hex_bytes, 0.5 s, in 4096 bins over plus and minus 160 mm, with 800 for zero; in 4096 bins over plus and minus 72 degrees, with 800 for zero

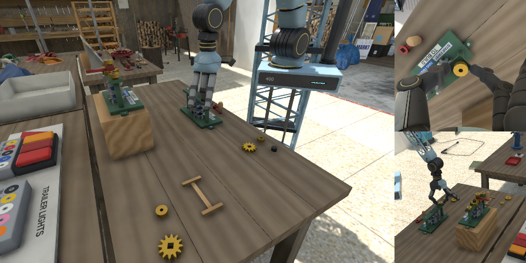R 35 303 771, 0 100 0, -29 0 -96, 37, tips 0 -31 176, 30 120 161, 0 29 178, -30 123 159. Base. Camera 436, -1 52 85, 100 2 0

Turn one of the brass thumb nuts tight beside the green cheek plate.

8038048027FE8002AFC29800800800800800800800800800800800800800800800
